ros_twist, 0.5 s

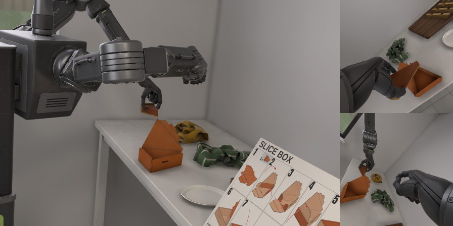R 400 -306 1216, 39 32 -87, 67 55 50, 0, tips 28 66 80, 24 92 102, 5 34 53, -8 32 49, -19 32 46. L 499 -8 1078, -10 -2 -100, -94 32 8, 23, tips 12 -15 104, 12 -65 105, 5 -38 53, -9 -36 47, -18 -35 42. Base. Camera -607 -1320 1469, 66 72 -23, 75 -66 10

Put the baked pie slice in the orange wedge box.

right_twist: {linear: {x: 0.000, y: -0.001, z: 0.000}, angular: {x: 0.00, y: 0.00, z: 0.00}}
right_gripper: {position: 0.000}
right_thumb: {thumb_x: 0.000, thumb_y: 0.000, thumb_z: 0.000}
right_index: {index_x: 0.000, index_y: 0.000, index_z: 0.000}
right_middle: {middle_x: 0.000, middle_y: 0.000, middle_z: 0.000}
right_ring: {ring_x: 0.000, ring_y: 0.000, ring_z: 0.000}
right_little: {little_x: 0.000, little_y: 0.000, little_z: 0.000}
left_twist: {linear: {x: -0.007, y: -0.042, z: -0.012}, angular: {x: 0.01, y: -0.04, z: 0.68}}
left_gripper: {position: 0.009}
left_thumb: {thumb_x: 0.000, thumb_y: 0.000, thumb_z: 0.000}
left_index: {index_x: 0.000, index_y: 0.000, index_z: 0.000}
left_middle: {middle_x: 0.000, middle_y: 0.000, middle_z: 0.000}
left_ring: {ring_x: 0.000, ring_y: 0.000, ring_z: 0.000}
left_little: {little_x: 0.000, little_y: 0.000, little_z: 0.000}
cmd_vel: {linear: {x: 0.000, y: 0.000}, angular: {z: 0.000}}
